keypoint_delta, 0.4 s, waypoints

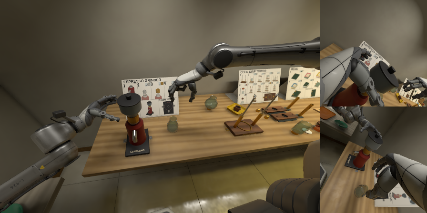R 107 305 429, 0 100 0, -98 0 20, 71, tips 11 7 134, 26 94 136, 7 95 135, -11 44 71. L -198 311 381, 92 14 35, 36 -1 -93, 104, tips 7 27 125, 25 -129 124, 7 -129 125, -12 -129 121. Base. Head -13 39. Camera 608, 0 63 77, 100 0 0

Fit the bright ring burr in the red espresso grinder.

R500500500504500499495500501t500500500i501500500m500500500r500500500 L439481477t500500500i500500500m500500500r500500500 B500500500
